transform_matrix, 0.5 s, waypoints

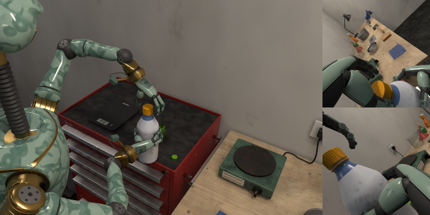R 424 185 172, 30 95 0, 95 -30 0, 77, tips 12 -8 103, 17 83 106, 2 80 106. L 425 182 273, 0 0 -100, -79 61 0, 60, tips 13 -3 104, 18 -75 105, 3 -76 105. Camera 287 -627 867, 18 79 -58, 98 -21 2
right matrix: -0.001 0.953 0.304 0.424 0.001 -0.304 0.953 0.185 1.000 0.001 0.000 0.172; gripper: 0.077; thumb: 0.012 -0.008 0.103; index: 0.017 0.083 0.106; middle: 0.002 0.080 0.106
left matrix: -0.614 -0.789 -0.002 0.425 -0.789 0.614 -0.001 0.182 0.002 0.001 -1.000 0.273; gripper: 0.060; thumb: 0.013 -0.003 0.104; index: 0.018 -0.075 0.105; middle: 0.003 -0.076 0.105

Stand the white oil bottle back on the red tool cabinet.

right matrix: 0.003 0.952 0.306 0.423 0.005 -0.306 0.952 0.185 1.000 -0.002 -0.006 0.172; gripper: 0.063; thumb: 0.017 0.029 0.103; index: 0.017 0.063 0.108; middle: 0.003 0.068 0.105
left matrix: -0.619 -0.786 -0.004 0.423 -0.786 0.619 -0.001 0.179 0.003 0.003 -1.000 0.274; gripper: 0.061; thumb: 0.012 -0.002 0.105
